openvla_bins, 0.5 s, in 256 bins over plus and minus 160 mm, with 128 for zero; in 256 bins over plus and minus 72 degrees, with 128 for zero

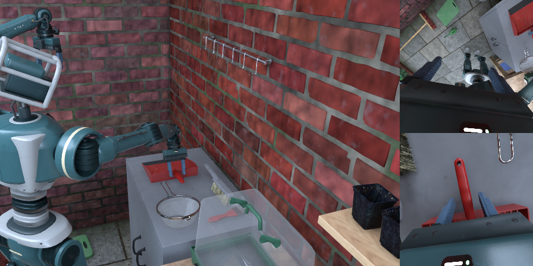R -110 197 1745, 13 99 2, -93 12 -35, 55. L -662 -301 1580, -3 91 41, 91 19 -36, 110. Camera 1844, 3 -91 -41

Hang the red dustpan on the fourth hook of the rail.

130 141 129 128 128 128 128 128 128 128 128 128 128 255
